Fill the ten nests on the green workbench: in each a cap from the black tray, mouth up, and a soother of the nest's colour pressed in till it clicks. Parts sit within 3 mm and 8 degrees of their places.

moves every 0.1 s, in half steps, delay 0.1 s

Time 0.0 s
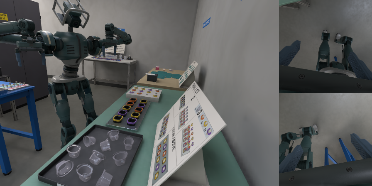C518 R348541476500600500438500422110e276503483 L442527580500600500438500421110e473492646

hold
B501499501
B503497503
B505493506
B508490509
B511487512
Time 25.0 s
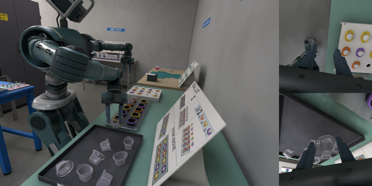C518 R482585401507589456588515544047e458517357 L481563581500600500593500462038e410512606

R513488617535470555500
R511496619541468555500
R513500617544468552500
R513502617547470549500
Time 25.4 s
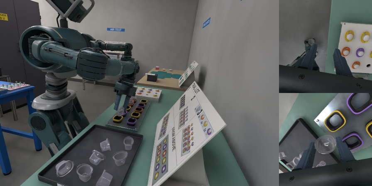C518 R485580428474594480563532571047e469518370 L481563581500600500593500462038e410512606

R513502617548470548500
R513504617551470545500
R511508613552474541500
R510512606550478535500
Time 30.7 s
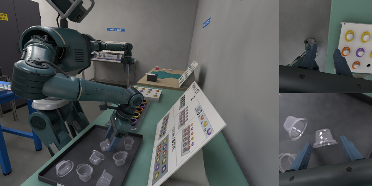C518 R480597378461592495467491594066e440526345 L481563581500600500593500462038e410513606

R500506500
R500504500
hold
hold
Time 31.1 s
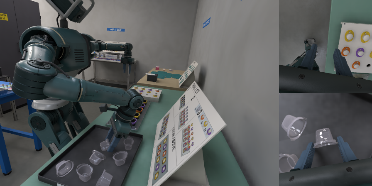C518 R480598378461592495467491594049e440526346 L481563581500600500593500462038e410513606

R500500500
R500494500
R500472500500500500496
R501448504500500497500
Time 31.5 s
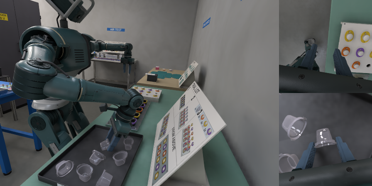C518 R480597378461592495467491594047e440526346 L481563581500600500593500462038e410513606

R509432523497504492500
R518428547496506484500
R531444582493510473500
R540466610491516460500
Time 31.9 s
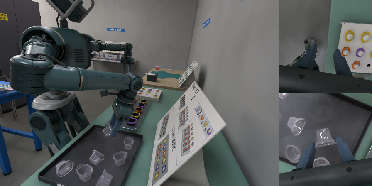C518 R483583385469595494469496595047e440523345 L481563581500600500593500462038e410513606

R544484623491518452500
R545494627493520451500
R545498627496520451500
R544500629499518451500e578514575
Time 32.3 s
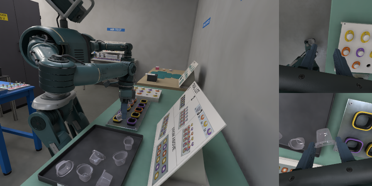C518 R492580411501599489484511598047e452524352 L481563581500600500593500462038e410513606

R544500629500518452500
R544498629501518451500
R544498626503518449500
R544498626503518449500
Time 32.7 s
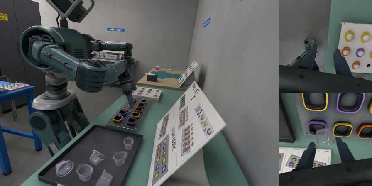C518 R501580435530594486499515599047e468528371 L481563581500600500593500462038e410513606

R543500627506518449500e554502630
R541500629507516450500e550466640
R541502623508512452500e537448650
R540508613508512455500e520448650
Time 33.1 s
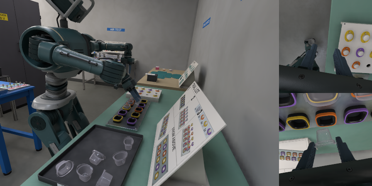C518 R511580465563576482518508598047e480528398 L481563581500600500593500462038e410513606

R531518585507508467500e504468617
R521524555503504483500e496494575
R511518525501502493500
hold
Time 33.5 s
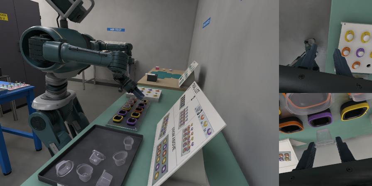C518 R517584482576562481524500597047e482521423 L481563581500600500593500462038e410513606

hold
hold
hold
hold
R500520494
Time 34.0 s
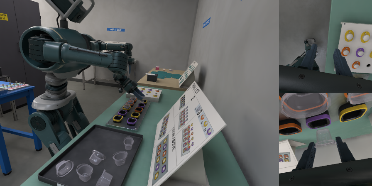C518 R517584482576562481524500597047e482522425 L481563581500600500593500462038e410513606

R499538490
R499540490
R500528497
R500518500
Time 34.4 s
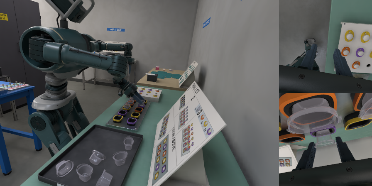C518 R517591480576562481525500597047e481526424 L481563581500600500593500462038e410513606

R499512501499500501513
R500506500
hold
R500500500
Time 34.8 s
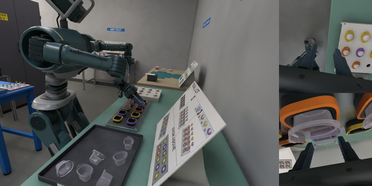C518 R517593480576562480525501597057e481527425 L481563581500600500593500462038e410513606

hold
R500496500
R500488500
R500468500
R500452494
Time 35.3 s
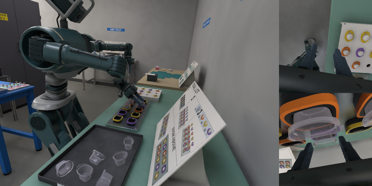C518 R517593480576562480525501597060e481527425 L481563581500600500593500462038e410513606

R496452465496496507500
R489464429493490516495
R484478400490486524500e504450391
R480490381487484530500e493450377
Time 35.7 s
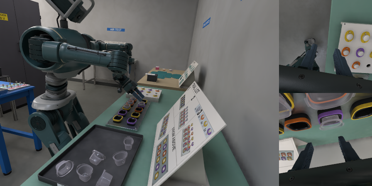C518 R516584476574564481522503597058e483519415 L481563581500600500593500462038e410513606

R479498374486482531500e477456367 Le500496500
R477502373487480533500e465458366
R479504371490478533500
R479502371490478533500
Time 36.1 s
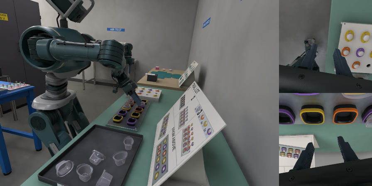C518 R511581448560579485505515599055e479510388 L481563581500600500593500462038e410512606

R476502371490478533500
R476502374492476531500e412474390
R477502373494476531500e405478402
R477500373494476531500
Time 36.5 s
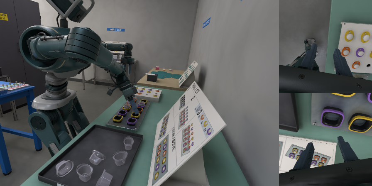C518 R506582421542590489484519597055e462504362 L481563581500600500593500462038e410512606

R476500371494474531500
R474502373497472531500e405520439
R476500374499474530500e411524451
R476502374499474530500e425516465
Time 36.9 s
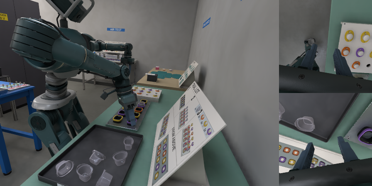C518 R500582395523597494462514592055e441504345 L481563581500600500593500462038e410512606

R477504378501472530500
R477506387503474528500
R482512411501482518500
R489518441501490510500
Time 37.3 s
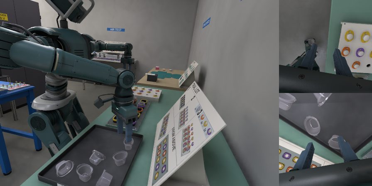C518 R495582369504600499444503583055e428507340 L481563581500600500593500462038e410513606

R496514470
R499504490
hold
hold
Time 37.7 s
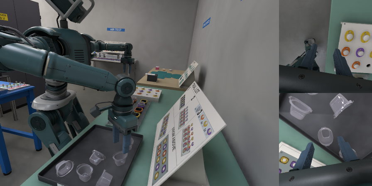C518 R494585361500600500440500580055e426509339 L481563581500600500593500462038e410513606

hold
hold
R501500501
hold
R501500501
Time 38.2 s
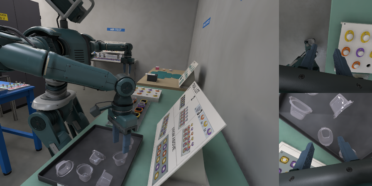C518 R494585361500600500440500580055e426509339 L481563581500600500593500462038e410513606

hold
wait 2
R500522500500502500500
R500544500500506500500
R500552500
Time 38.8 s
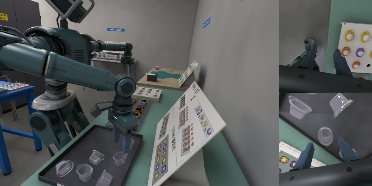C518 R494586361500600500441500580055e427509339 L481563581500600500593500462038e410513606

R500544500
R500530500
R500518500500500500478
R500508500
